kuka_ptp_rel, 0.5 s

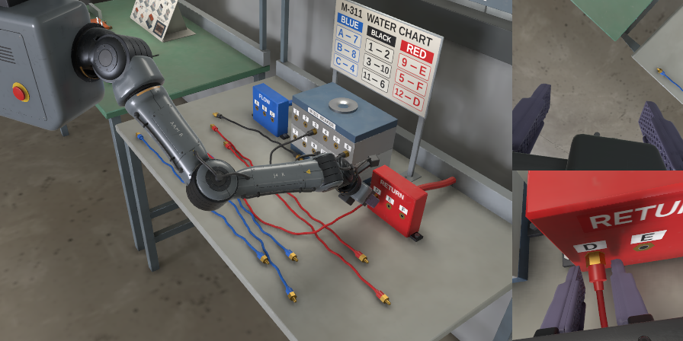R joints -25 46 37 76 -37 -20 -125, 368 -763 849, 60 -33 -73, -49 -87 -1, 29. L joints 143 -3 132 71 78 61 -144, 534 396 1315, 0 0 -100, 0 -100 0, 94. Torso joints 464. Base. Camera -763 -975 1771, 72 36 -59, 44 -90 -1

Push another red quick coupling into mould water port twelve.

R: PTP_REL {A1 -4.49, A2 -0.78, A3 4.28, A4 5.56, A5 -2.44, A6 -1.05, A7 2.38}
L: PTP_REL {A1 0.00, A2 -0.05, A3 -0.07, A4 0.09, A5 0.00, A6 -0.05, A7 -0.06}
